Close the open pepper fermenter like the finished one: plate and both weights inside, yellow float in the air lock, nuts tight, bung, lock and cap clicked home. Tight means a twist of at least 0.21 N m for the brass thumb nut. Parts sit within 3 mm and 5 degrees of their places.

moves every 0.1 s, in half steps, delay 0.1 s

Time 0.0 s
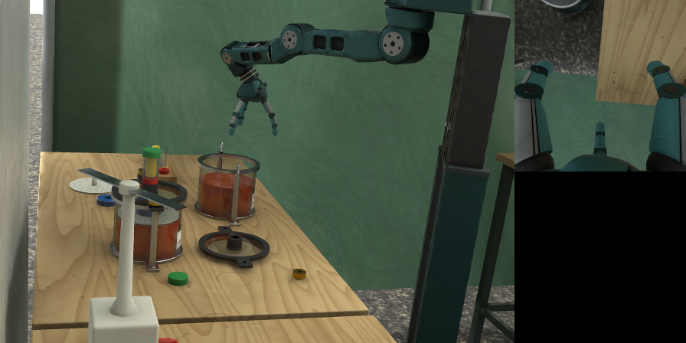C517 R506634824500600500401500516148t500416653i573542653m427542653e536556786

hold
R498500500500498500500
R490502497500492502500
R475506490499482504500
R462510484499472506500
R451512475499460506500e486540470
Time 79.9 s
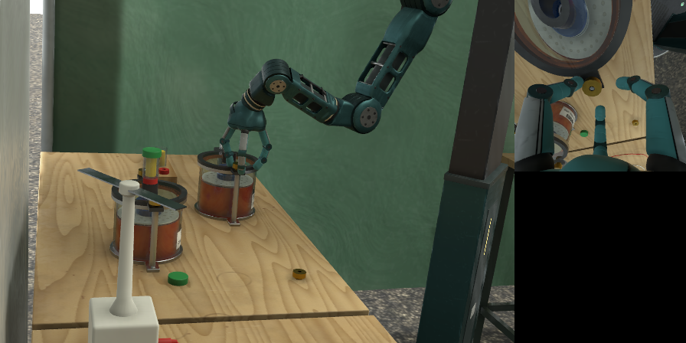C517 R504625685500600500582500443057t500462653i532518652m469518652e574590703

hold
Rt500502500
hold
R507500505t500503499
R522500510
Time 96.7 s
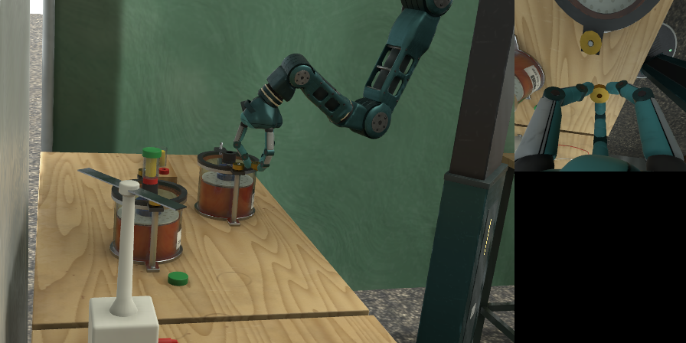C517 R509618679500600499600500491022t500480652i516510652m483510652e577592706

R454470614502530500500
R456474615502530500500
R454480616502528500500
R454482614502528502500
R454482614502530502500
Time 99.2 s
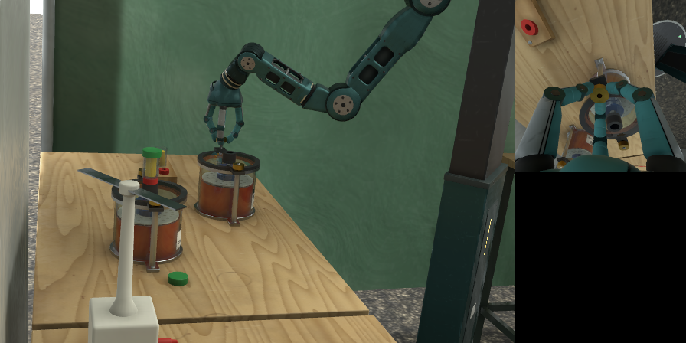C517 R488623736500600501583501444022t500480652i516510652m483510652e565587723

R500510498502522502500
R500504498500540500500
R500502498498548500500t500521488m524485485
R498502498500548500500
R498502498500530500500
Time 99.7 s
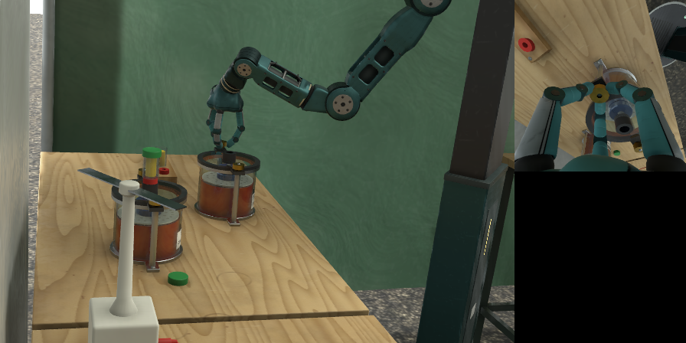C517 R488625736500600502559502420022t500480652i517510652m483510652e562586721

hold
hold
R500502500500504498500t500516492i480488488m518488489
R500502500500508498500t500506498i493496497m507496497
Rt500499500i501500500m499500500
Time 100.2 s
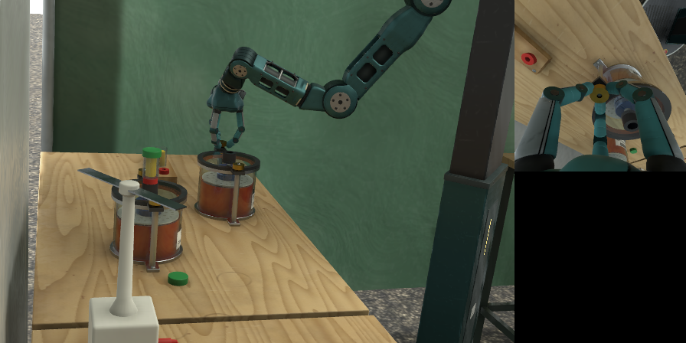C517 R488625736500600501554501416022t500480652i517510652m483510652e561585720

Rt500499500
Rt500498500i501501500m499501500
R500502498500502500500t500498500i501501500m498501500
R500500492498514500500t500495500i506504500m495503500
R503496485496528501500t500488500i511506500m490506500
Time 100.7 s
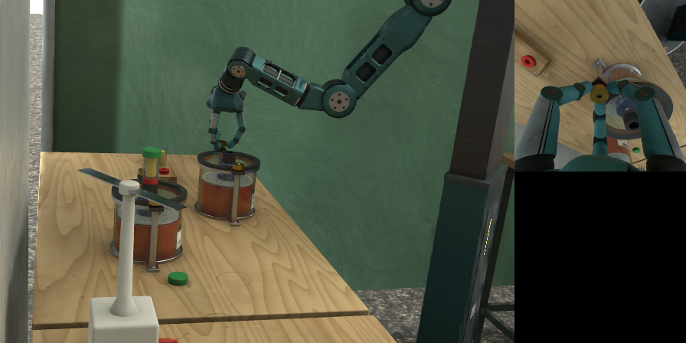C517 R488625735500600501549501413031t500475652i520512653m480512652e560584720

R506494480498534500500t500484499i512507499m489507500
R508494480500532500500t500486499
R521496485500520500500t500496500i504502500
R532500489t500503500
R534502477t500506500
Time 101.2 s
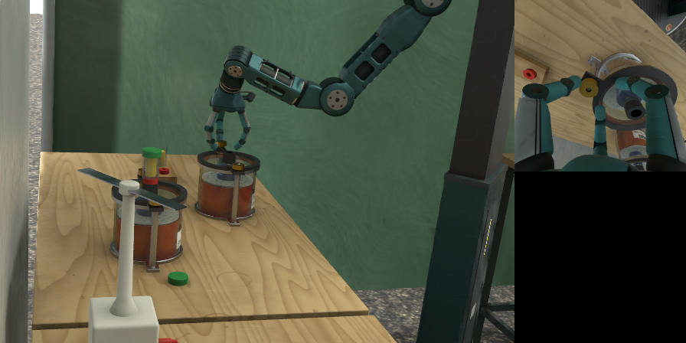C517 R491624731500600500529500404060t500457652i531518652m469518652e561585718

R523500463t500507500
R499500455t500509500
R473500457
R450500476t500505499
R446500503t500501500
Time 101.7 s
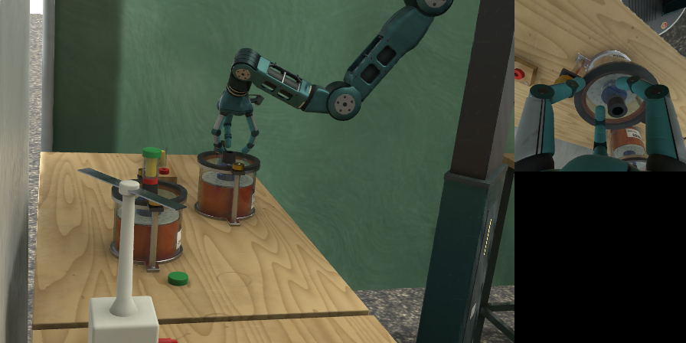C517 R491624722500600500529500404054t500467652i531518652m469518652e559583714

R463500530t500498500
R487500544t500497500
R513500542t500495500
R529500533t500495501
R542500518t500497501
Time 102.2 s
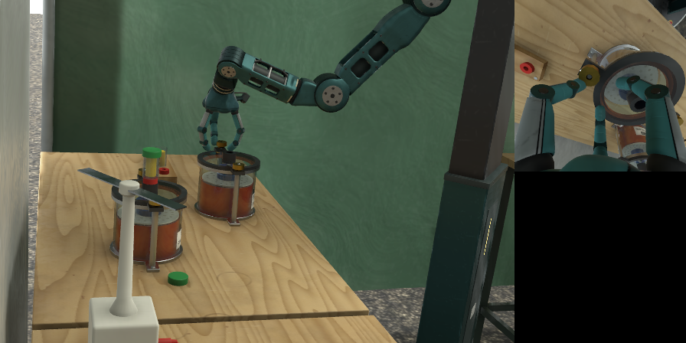C517 R486624729499600500530500404057t500462652i531518652m469518652e557582717

R547500499t500501500
R540500477t500503499
R526500460t500505499
R500502451t500507499
R474500454t500508499
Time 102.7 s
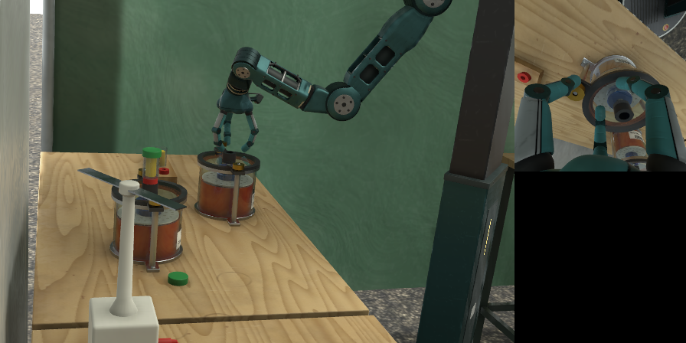C517 R496625727500600500529500404059t500459653i531518652m469518652e563586715

R450498474t500507499
R443502500
R463504526
R487500544t500498500
R513498542t500496500
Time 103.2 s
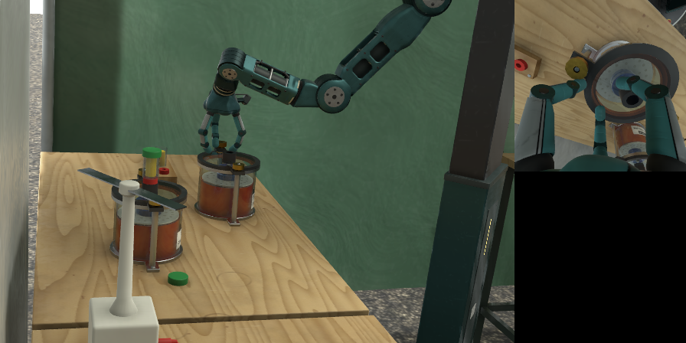C517 R485625727500600500529500404053t500468652i531518652m469518652e555580716

R531498532t500496501
R544500515t500497501
R546500497t500501500
R538502476t500503499
R524502458t500505499
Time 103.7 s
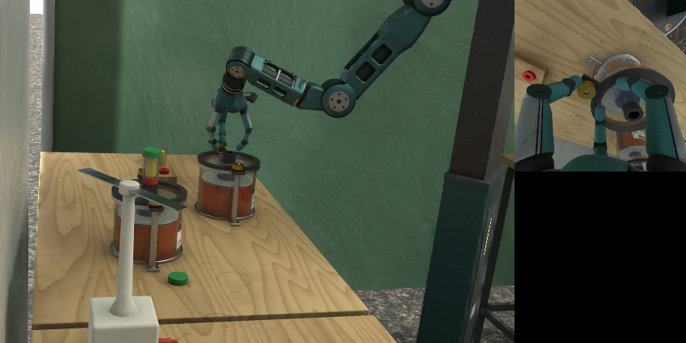C517 R493625731500600500529500404059t500459653i531518652m469518652e562586717

R500500451t500507499
R474500454t500508499
R451498471t500507499
R442500498
R461504527
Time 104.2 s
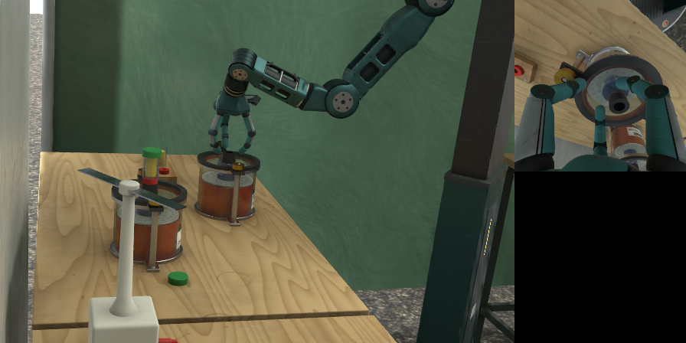C517 R489624722500600500529500404053t500467652i531518652m469518652e556581714

R486500542t500497500
R512498540
R531498532t500495501
R544500517t500497501
R546500497
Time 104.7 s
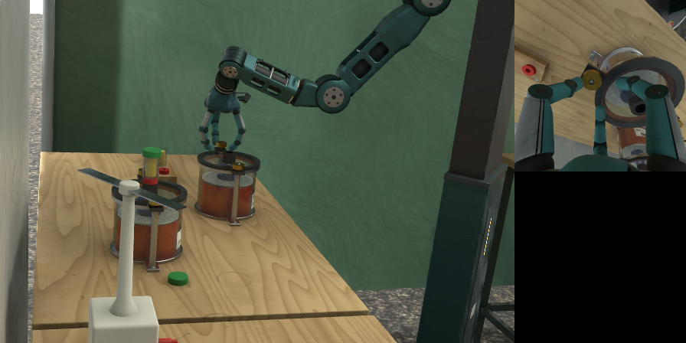C517 R488625731500600500530500404058t500461653i531518652m469518652e559584718

R540500475
R526500458t500505499
R500502451t500506499
R474500454t500508498
R449498472
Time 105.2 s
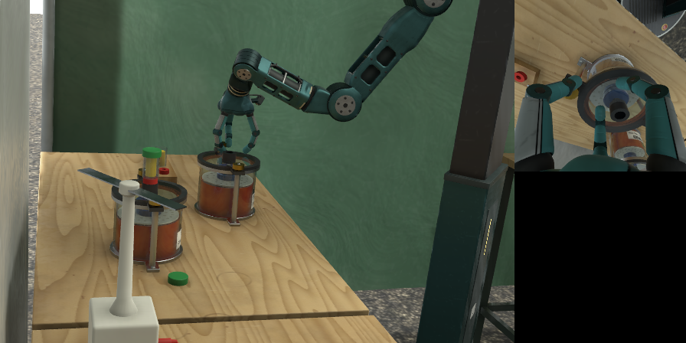C517 R494625723500600500528500404055t500465652i531518652m469518652e561585714

R443502500
R463504526t500499500
R486500542t500497501
R514498540
R529496531t500497501
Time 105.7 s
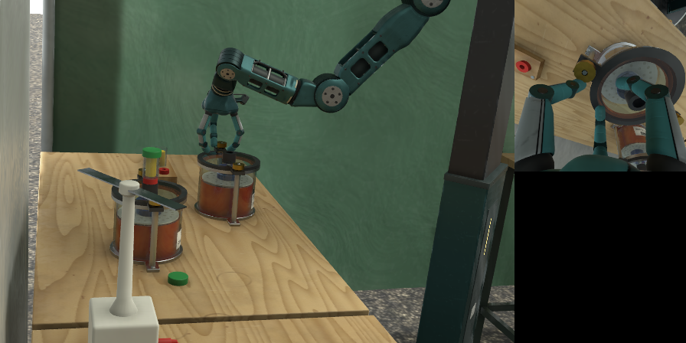C517 R486625729500600499529500404055t500464652i531518652m469518652e556581717

R526500517
hold
Rt500503500
hold
R505500497t500504499
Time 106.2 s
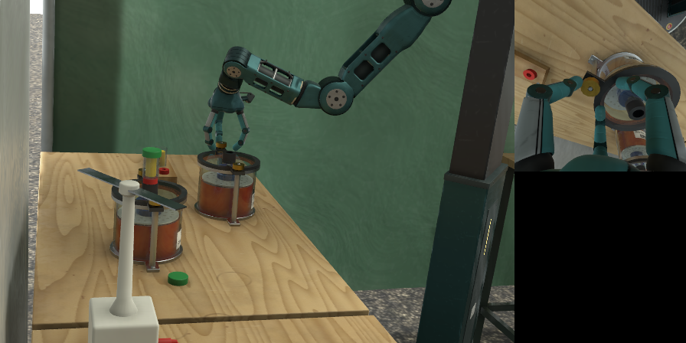C517 R489625731500600500529500404057t500461653i531518652m469518652e558583718

R522500496
R537500490t500504499
R537500474t500505499
R524500458t500506499
R500500451t500507498
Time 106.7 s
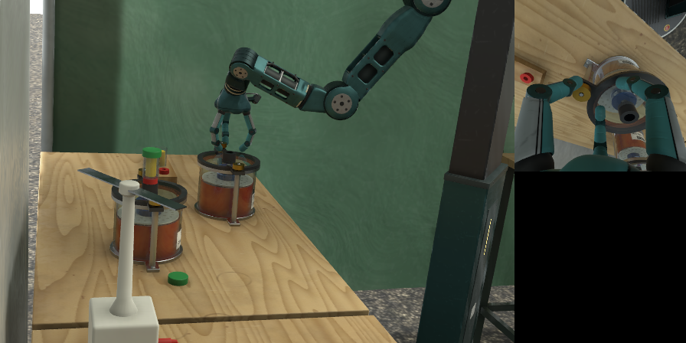C517 R495625729500600500529500404058t500460653i531518652m469518652e563586716

R474500454t500507498
R452500475
R449502502
R465500528t500497501
R488498541t500496501
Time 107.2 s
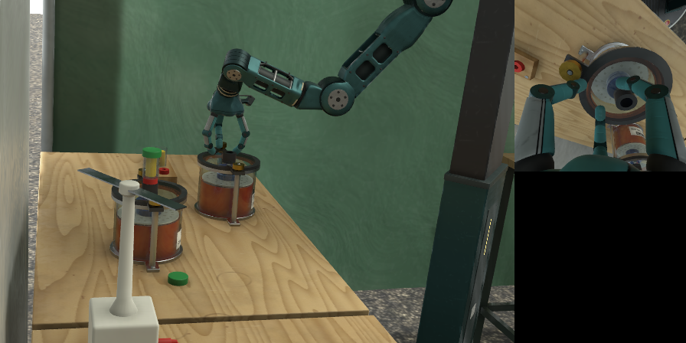C517 R486625723500600500529500404053t500468651i531518652m469518652e555581715

R512498540t500495502
R529500531t500496501
R538502517t500497501
R536502499t500501500
R532502485
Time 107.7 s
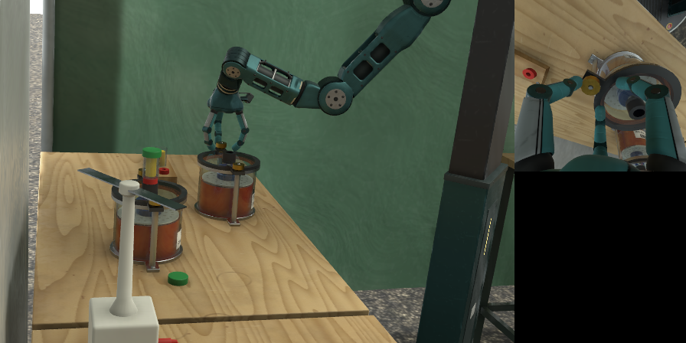C517 R491625731499600500529500404059t500459654i531518652m469518652e560584718

R528502478t500505499
R524500477t500507499
R519500482t500508498
R518500498t500508498
R512500520t500505499
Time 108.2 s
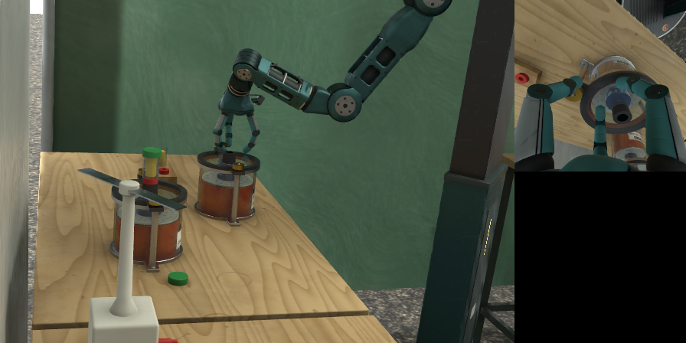C517 R497625728500600500529500404055t500465652i531518652m469518652e565587717

R483500538t500499500
R449500539
R432500508t500497501
R438500476
R475500470
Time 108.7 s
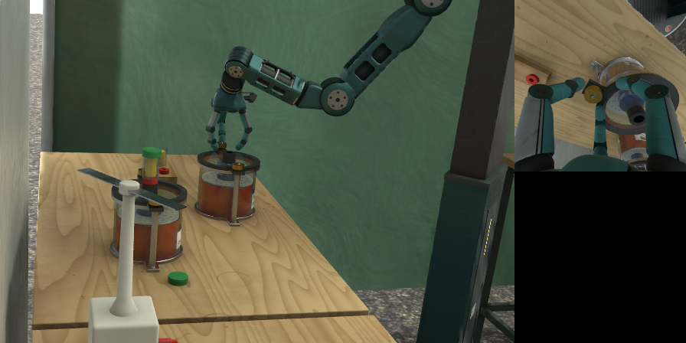C517 R485625732500600499529499404056t500464653i531518652m469518652e555580718

R519498482
R538498494
R537498503
R536502499t500505499
R534502489t500508498
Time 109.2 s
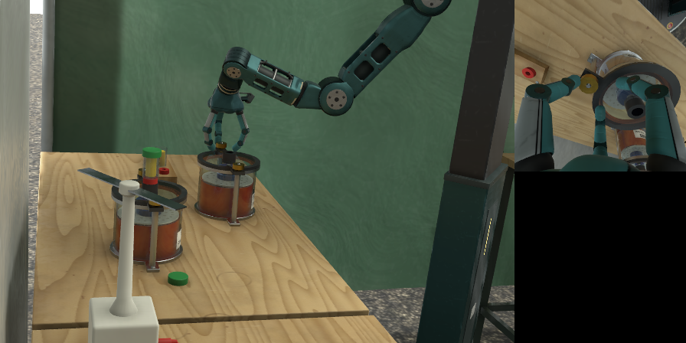C517 R491625731499600500529500404060t500458654i531518652m469518652e560584717

R530502479t500509498
R526500478t500510498
R522500496t500509498
R512500520
R481502539t500498500
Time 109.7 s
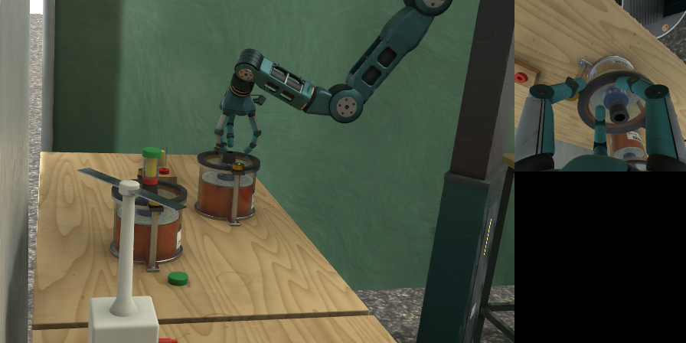C517 R497625728500600500529500404053t500467651i531518652m469518652e565588717

R447500542t500496501
R431498510
R438500476
R477500468
R519498482
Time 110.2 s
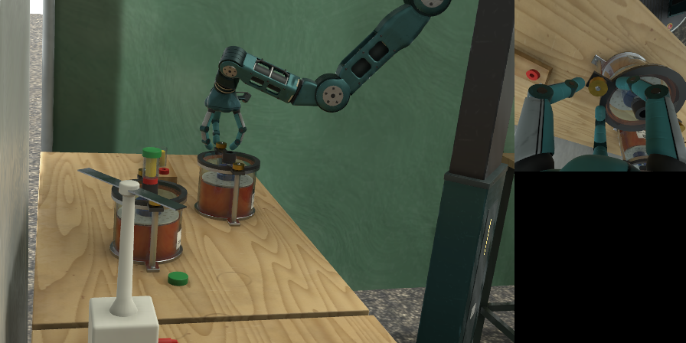C517 R484625730501600500529500404055t500464652i531518652m469518652e554580718

R536498497
R538500504
R536502499t500505499
R534502487t500507499
R530500477t500508499
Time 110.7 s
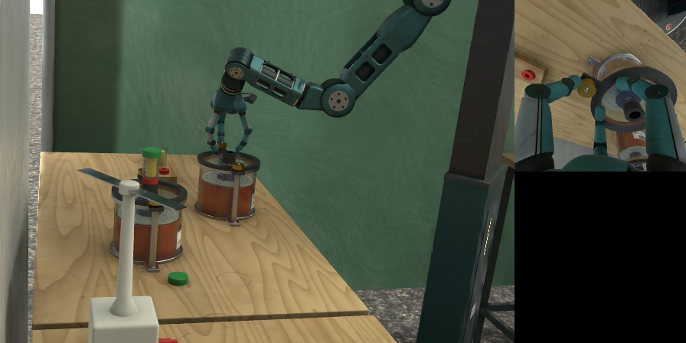C517 R493625730500600500529500404059t500458653i531518652m469518652e562585717

R526500478t500510498
R522500496t500510498
R512500520
R481502539t500498500
R447500542t500496501
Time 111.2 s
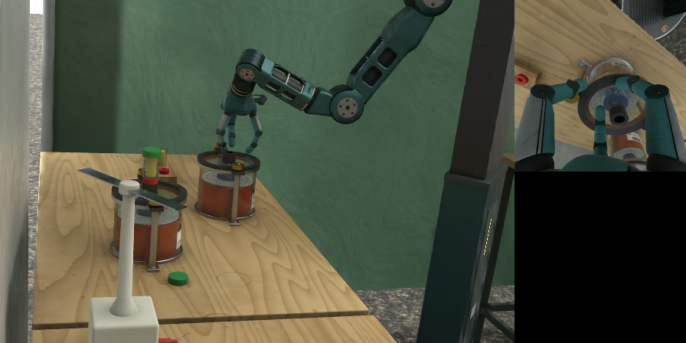C517 R496625732500600500529500404053t500468651i531518652m469518652e564587718

R433498510t500496501
R438500476
R475500468
R517498482
R536498497
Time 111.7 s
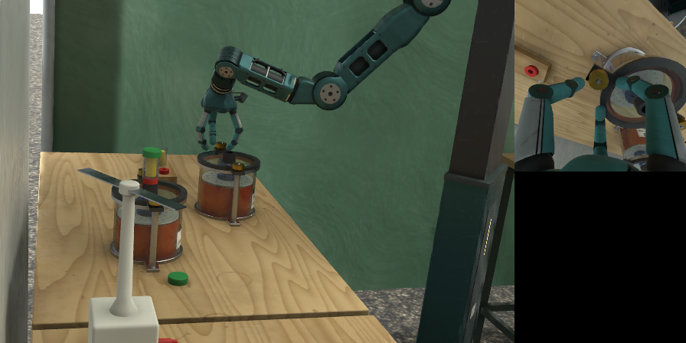C517 R486625730500600500529500404056t500463653i531518652m469518652e556581717

R538500504
R538502498t500505499
R536502488t500507499
R534502479t500509498
R526498478t500510498
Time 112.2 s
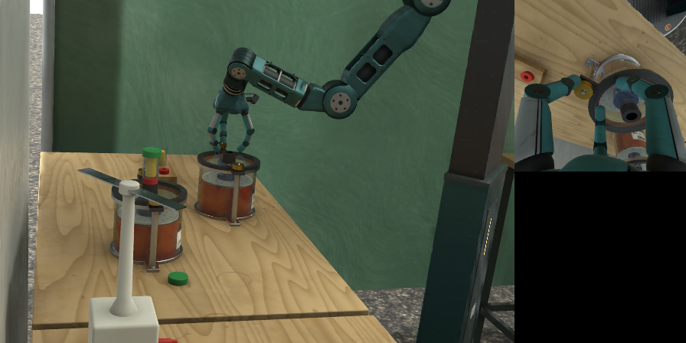C517 R494625730500600500529500404059t500458653i531518652m469518652e563586717

R522500496t500511498
R512500520t500503500
R481502539t500498501
R450500545t500496501
R449500529
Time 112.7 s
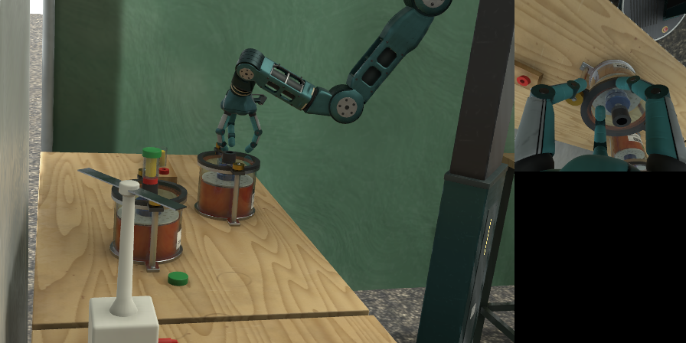C517 R492625734500600500529500404054t500466652i531518652m469518652e561585719

R465500509
R484500499
hold
R502498500
hold
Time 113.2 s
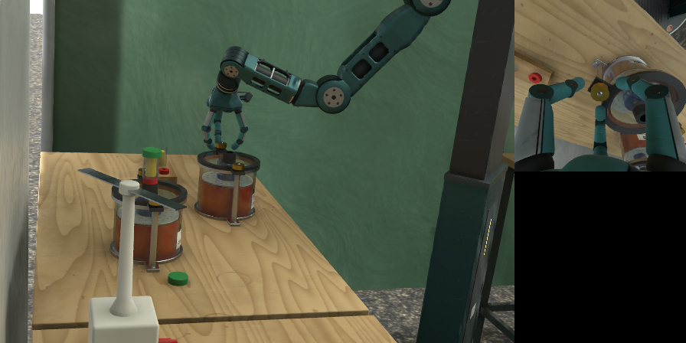C517 R488625735500600500529500404055t500464652i531518652m469518652e557582720

R498500500500496500500t500503500i498499500m502499500
R498502500500472500500t500505500i496497500m504498500
R500502498500448500500t500505500
R502500500500438500500t500505500i496497500m504498500
R502498502500436502500t500505500i496497500m504498500
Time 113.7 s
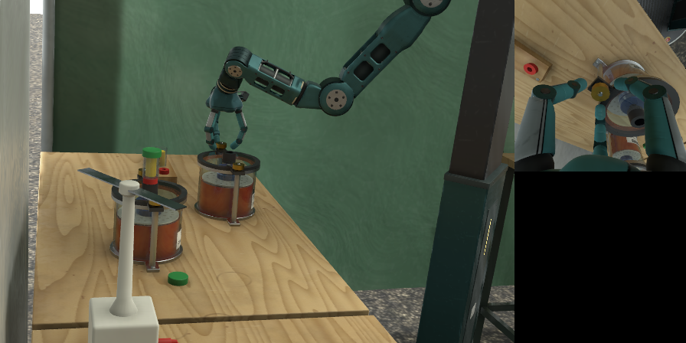C517 R487625735500600500553500415047t500469652i528516652m472516652e561585721

R500500502500436502500t500505500i496497500m504498500
R500502502500436500500t500505500i496497500m504498500
R500502500500436500500t500505500i496497500m504498500
R500500500500442500500t500505500i496497500m504498500
R500500500500464500500t500505500i496497500m504498500
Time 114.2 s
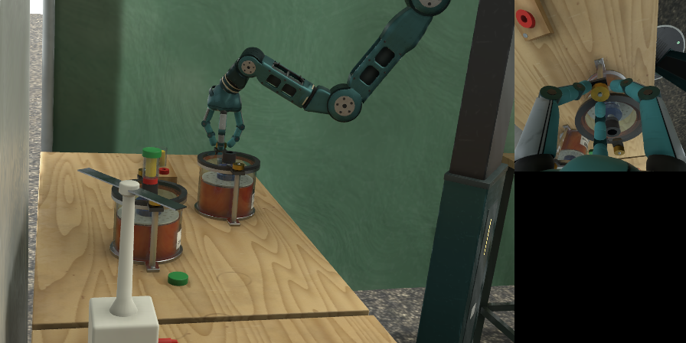C517 R488626735500600500592500461032t500477652i522512653m478513652e567588724

R500500500t500505500i496497500m504498500
R500500500500498500500t500501500i500500499m504498500
Rt500500499i500500499m504498500
Rt500502499i498499499m499500500
Rt500517492i479488489m518490490
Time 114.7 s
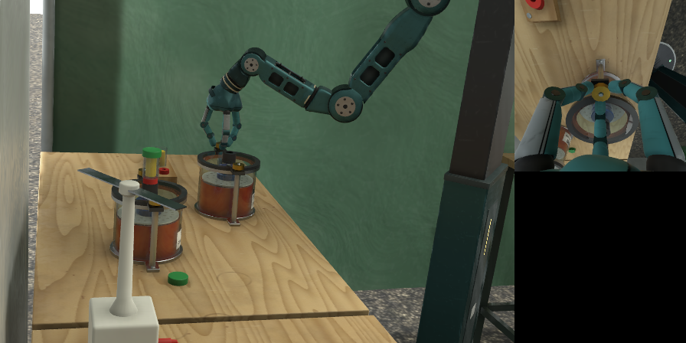C517 R487625736500600500596500471026t500480653i520512652m482510652e567588725

Rt500529484i465480476m531482477
R502500500500502500500t500530482i464479473m533481474
R502500500500516500500i465480474
R502498498500534500500t500532480i462478470m536479470
R502498498500546500500t500535476i459476464m540477464
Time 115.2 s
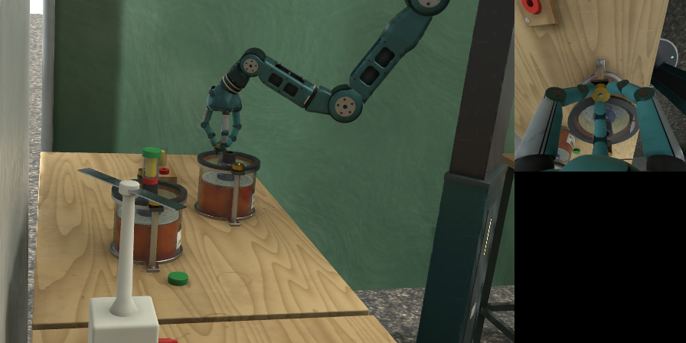C517 R487626736500600500591500459022t500482652i518510652m483510651e566588724

R502498498500554500500t500538472i457475458m542476458
R502498498498562500500
R502498498500566500500t500537473i457475459
R501498496500570500500
R501498496500572500500
